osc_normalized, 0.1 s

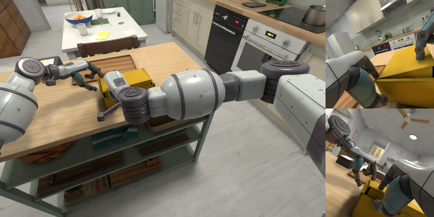R 757 -50 95, 60 10 -80, 80 -1 60, 15, tips 22 35 152, 22 87 155, 8 54 88. L 902 4 60, 4 -47 -88, -51 75 -43, 24, tips 22 -26 153, 22 -88 154, 8 -54 93. Base. Camera 217 -33 516, 63 -28 -72, -41 -91 0

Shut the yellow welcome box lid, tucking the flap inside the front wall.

[-0.006, 0.001, -0.031, 0.000, 0.000, 0.000, 0.81, 0.000, 0.000, 0.000, 0.000, 0.000, 0.000, 0.000, 0.006, -0.006, 0.000, 0.000, 0.000, 0.000, 0.000, 0.000, 0.60, 0.000, 0.000, 0.000, 0.000, 0.000, 0.000, 0.000, 0.000, 0.000, 0.000, 0.000, 0.000]
